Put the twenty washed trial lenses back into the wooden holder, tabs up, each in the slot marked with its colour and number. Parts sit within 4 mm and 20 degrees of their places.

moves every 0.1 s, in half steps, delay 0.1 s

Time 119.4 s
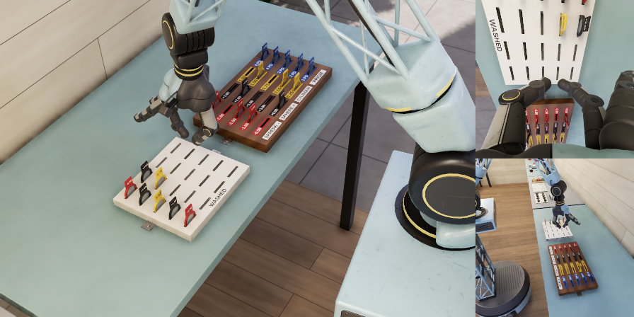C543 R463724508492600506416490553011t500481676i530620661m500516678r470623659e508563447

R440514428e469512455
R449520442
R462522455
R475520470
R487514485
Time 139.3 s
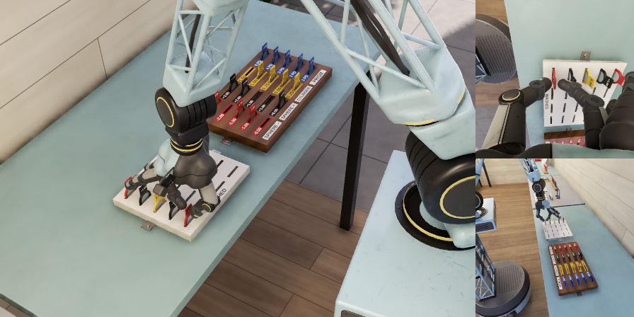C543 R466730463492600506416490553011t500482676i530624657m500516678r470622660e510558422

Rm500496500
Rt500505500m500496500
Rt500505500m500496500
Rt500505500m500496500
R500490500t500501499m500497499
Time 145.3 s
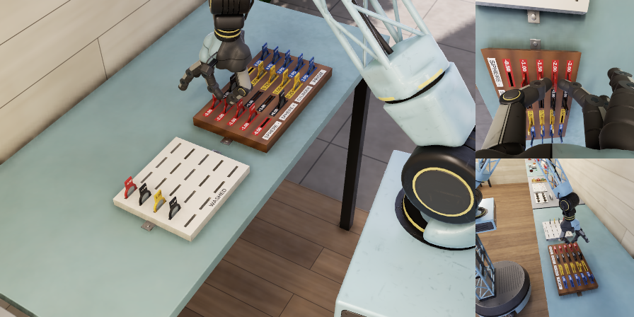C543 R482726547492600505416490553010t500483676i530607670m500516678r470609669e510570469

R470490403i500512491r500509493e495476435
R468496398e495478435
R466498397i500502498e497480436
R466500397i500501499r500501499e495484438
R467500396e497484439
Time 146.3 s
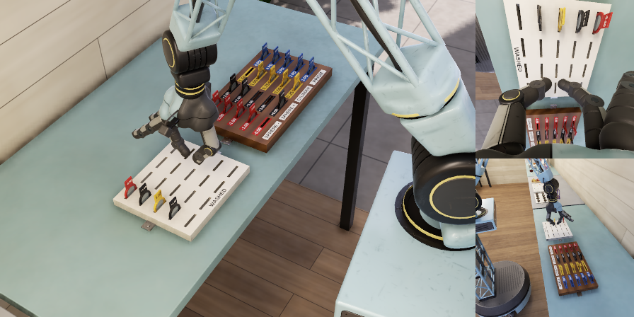C543 R465723492492600506416490553010t500482676i530623659m500516678r470623659e509559434

R472502412e498498448
R477514426e491504463
R482524442e482510478
R487528465e481512492
R494524482e483512502
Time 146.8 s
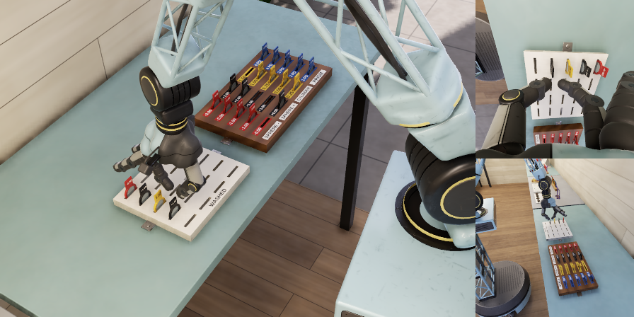C543 R458726471492600506416490553010t500482676i530623659m500516678r470623659e507559421

R498516493e489508507
R500508497e495504506
Re499502504
hold
hold
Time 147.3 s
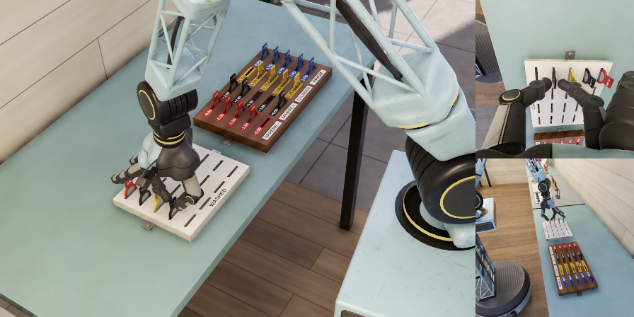C543 R457730468492600506416490553010t500482676i530623659m500516678r470623659e505561422

R500500500
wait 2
R499502502t500501500i500502498m500499500r500502498
Rt500505500m500495500
R499502502
Rt500505500m500495500
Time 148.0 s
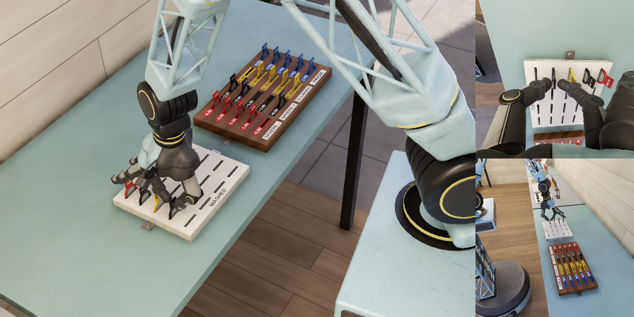C543 R457730468492600506416490553009t500483676i530622660m500515678r470622659e504562422

Rt500505500m500495500
R500498500t500505500m500495500
R501488498t500502499m500495498r500502498
R501476498t500505497i500499501m500490495r500499501
R502460501t500508495i500495504m500485492r500495504
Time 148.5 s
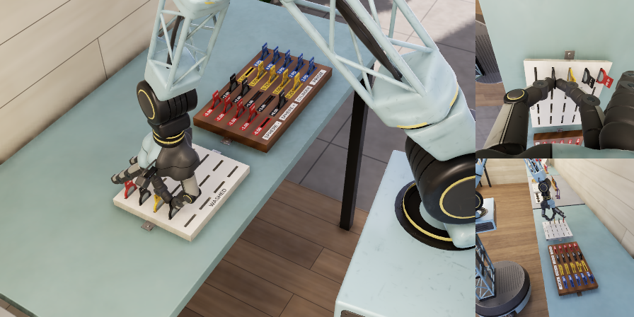C543 R457730468492600506416490553000t500488677i530622660m500511679r470622660e505561422

R502448501i500492506m500487493r500492506
R506444512t500510496i500491507m500486494r500491507
R513448525i500492506r500492506
R521460544i500492505r500492505
R529474563i500496503r500496503e517492524
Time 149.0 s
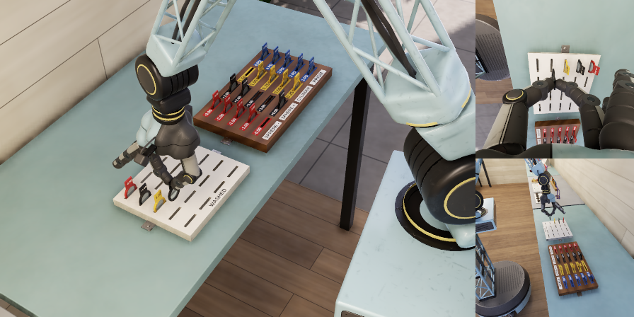C543 R459716471492599506416490553000t500488675i530612667m500509678r470612667e515555419

R537488580i500497502r500497502e507498536
R542496589i500496502r500496502e500502548
R544500593i500499501r500499501e499504553
R543500595i500499501r500499501e498506554
R543500595i500497501r500498501e499508553
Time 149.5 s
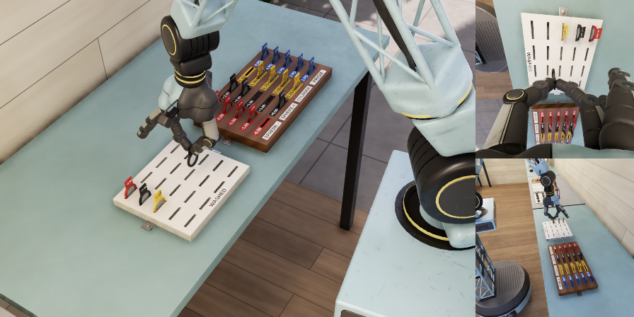C543 R468713492492600505416490553000t500488675i530605672m500510678r470605672e518554430

R544500593i500500499r500500499e499510553
R545500591e499510553
R544498593e498512554
R543500595e500514556
R543500595e500516556
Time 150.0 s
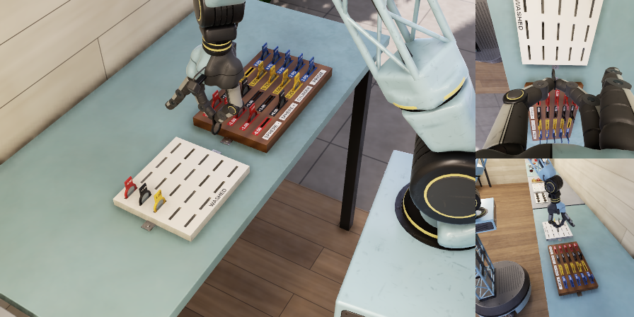C543 R480713517492600505416491553000t500488675i530601675m500510678r470601675e518556445

R544500593e500518556
R545500591
R544500593
R544502593
R541512588
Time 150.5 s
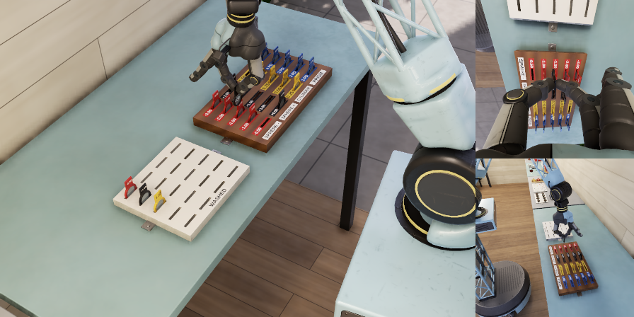C543 R492713543492600505416491553000t500488675i530601675m500510678r470601675e518561461

R537526580
R529536566e490536558
R523540551
R514536531
R509526517
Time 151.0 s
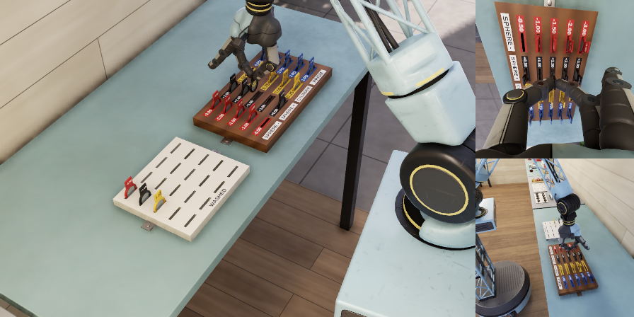C543 R501720563492600505416491553000t500488675i530601675m500510678r470601675e517570477

R505514507
R502506501
hold
R500502497
hold
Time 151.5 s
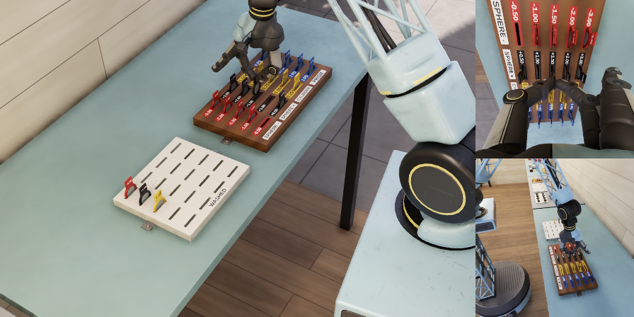C543 R502724565492600505416490553000t500488675i530601675m500510678r470601675e517573481

R500500500
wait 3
R500502500
R502506501
R502512501
R500518500
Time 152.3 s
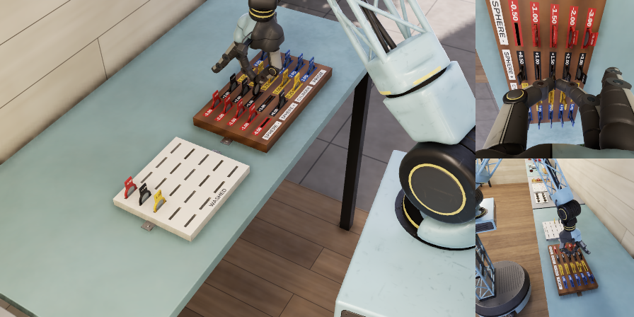C543 R502725565492600505416490553000t500488675i530601675m500510678r470601675e517573481

R500520500
R500518500
R500512500
hold
hold
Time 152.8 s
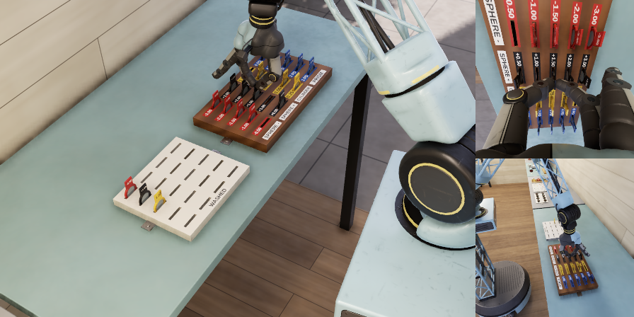C543 R502730565492600505416490553000t500488675i530601675m500510678r470601675e516575484

hold
Rt500504498i500504498m500493497r500504498
R500502500t500499500i500501500m500499500r500501500
Rm500501500
hold
Rt500499500m500501500
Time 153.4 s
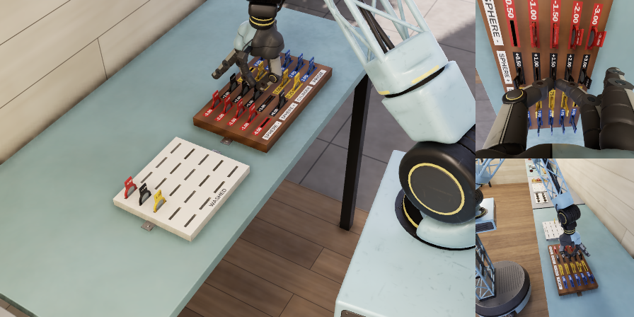C543 R502730565492600505416490553001t500487676i530601675m500511678r470601675e516575484

Ri500503498m500501500r500503498
R500496500t500495500i500507496m500505500r500507496
R498490499t500495500
R494484488t500497500i500509494m500503500r500509494
R487480475t500498500i500512492r500512492
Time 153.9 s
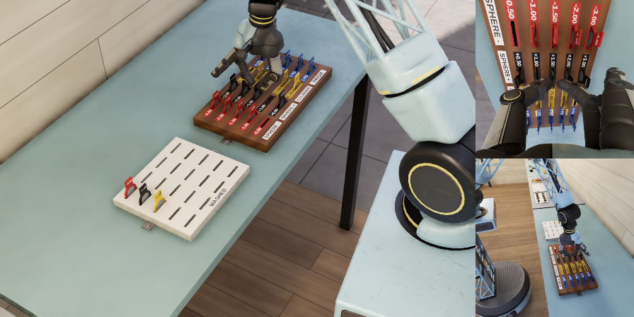C543 R502729565492600505416490553009t500483676i530604673m500515678r470604673e516575483

R475478457i500516488r500516488
R464480442i500513490e488478450
R457486425i500507494r500507494e484478442
R449490417i500505496r500505496e484476439
R448494411r500505496e486480440
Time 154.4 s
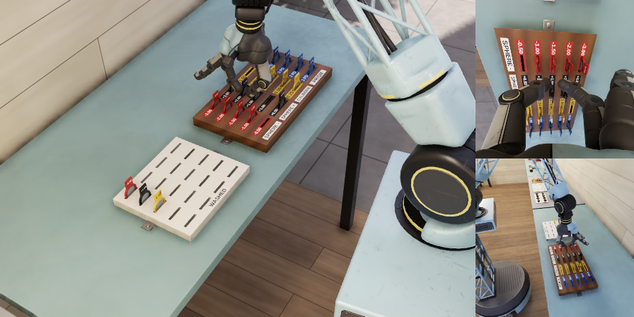C543 R493724550492599506416490553011t500482676i530613666m500516678r470615665e514569472

R448498411r500506495e486482440
R448500411i500505496r500505496e486486443
R447500412i500505496r500505496e486486443
R448500411i500505496e486488443
R448500411i500505495r500505496e486490443
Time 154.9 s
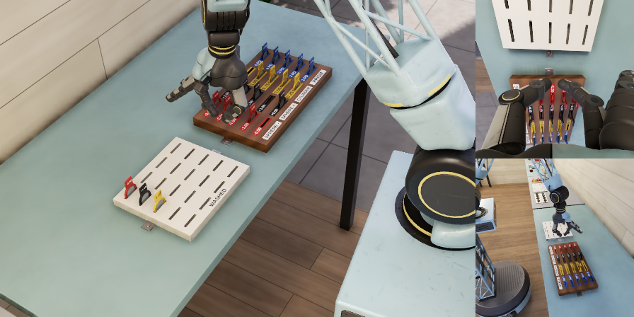C543 R479723526492600506416490553011t500482676i530620662m500516678r470621661e511564456

R449500412i500504496e489492443
R449500412i500504496e489494443
R448500411e489496443
R448500411e489496443
R449504412e486500443
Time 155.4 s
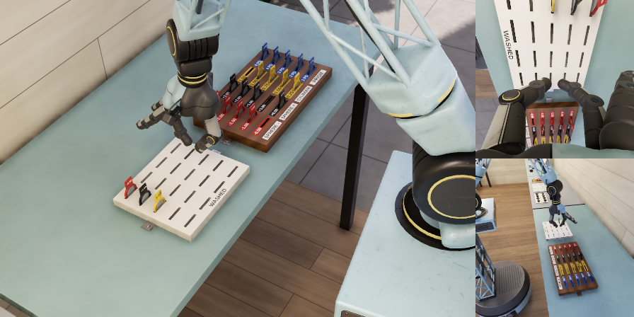C543 R465723502492600506416490553011t500482676i530620661m500516678r470624657e507562439

R449508412e484504446
R451514416e483508451
R455516424e480510457
R462518438e482512465
R471518452e484512478
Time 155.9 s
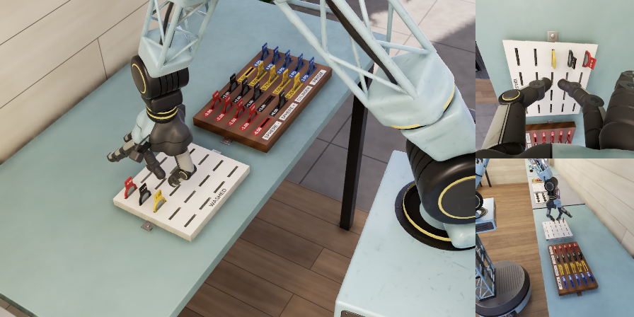C543 R452727479493600506416491553011t500482676i530621661m500516678r470625657e502563425

R483514469e490508487
R490510484e494506495
R495508493e494504501
R498506499e496502505
Re499500504
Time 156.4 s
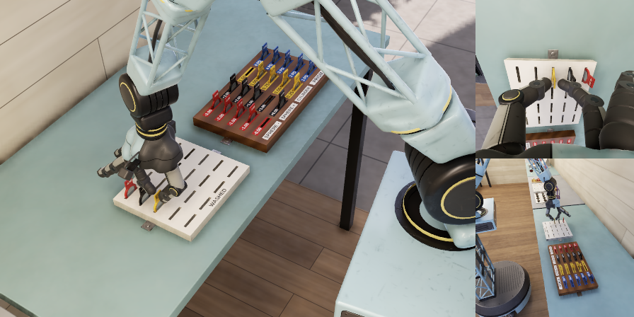C543 R449730473492600506416490553011t500482676i530621661m500516678r470625657e499566420

hold
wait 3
R500502500t500503500i500504496m500496500
Rt500505500m500495500
Rm500495500
Rt500505500m500495500
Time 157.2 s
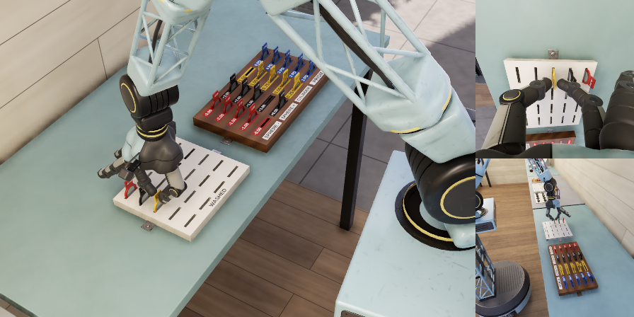C543 R449730473492600506416490553007t500484676i530620661m500513678r470625657e499566421

Rt500505500m500495500
R500498500t500501500m500498499
R501488498t500503498i500503497m500493496r500498502
R501476498t500506497i500499500m500488494r500494505
R500460500t500509496i500496503m500485493r500493506
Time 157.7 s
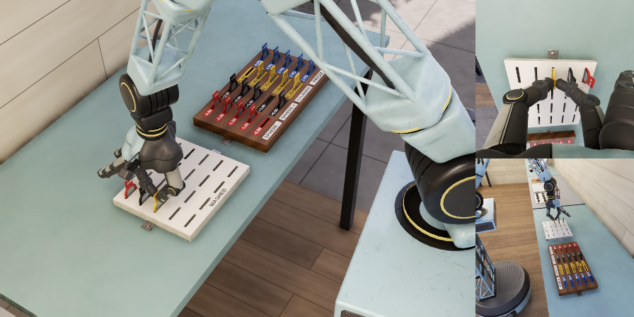C543 R449729473492600506416490553000t500487676i530620661m500510678r470624657e500565421

R502448504i500494504m500486494r500493506
R507444513t500509496i500495503r500492506
R513450528i500497502r500492506
R519462550r500492506e522486514
R529474571r500492505e512492530
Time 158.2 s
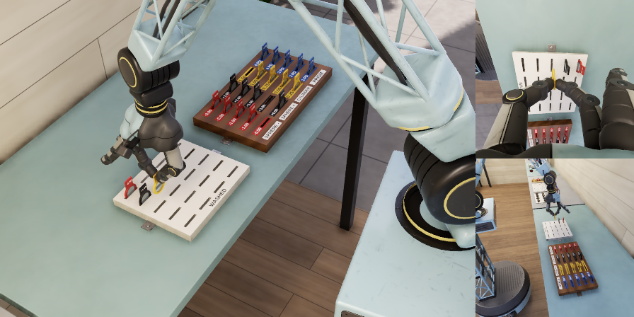C543 R450716476492599506416490553000t500488675i530606672m500509678r470613666e508559419

R536486587e505498545
R542496599i500503498r500497502e500504556
R543502605r500496502e496508560
R543500605e498510562
R544498603e498510562
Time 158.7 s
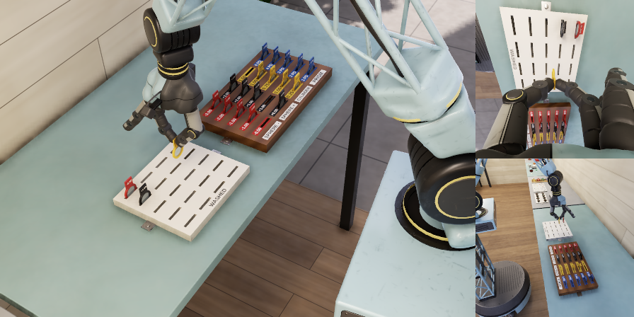C543 R460713500492600505416491553000t500488675i530605672m500509678r470606671e510559431

R544500603r500497502e498512562
R544500603r500496502e498516562
R543500605e499518563
R544498603r500499500e499518563
R544500603r500499500e501520564
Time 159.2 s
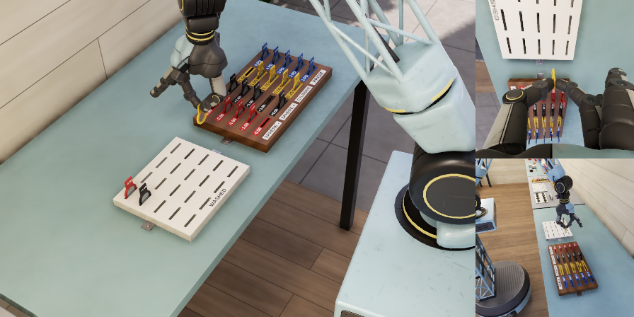C543 R471713528492600505416491553000t500488675i530605672m500509678r470599675e509562448

R544500603r500498500e502524565
R543500605e502526565
R541498603r500497501e504528566
R542500602e505530565
R544500603e507532566
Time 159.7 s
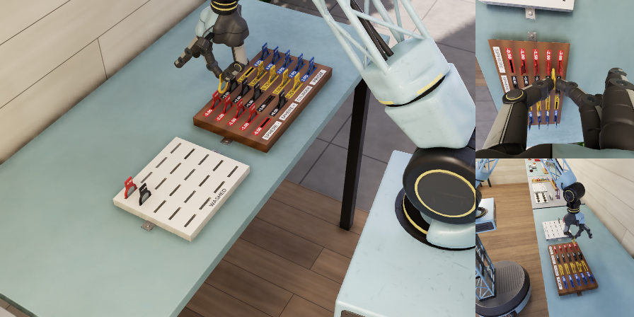C543 R483713556492600505416491553000t500488675i530605672m500509678r470596675e510569467

R542502602e508534567
R540512598e507540569
R538526588
R530538572
R522540556
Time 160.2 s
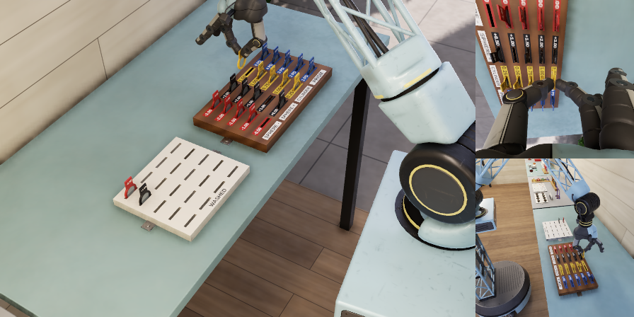C543 R494716583492600504416491553000t500488675i530605672m500509678r470595676e511580486

R516534535
R508526519
R504514508
R500508500
hold
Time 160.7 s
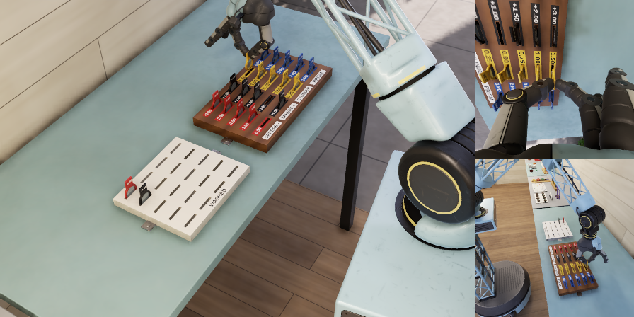C543 R498724592492600505416490553000t500488675i530605672m500509678r470595676e512587495

R500502500
hold
hold
hold
hold
hold
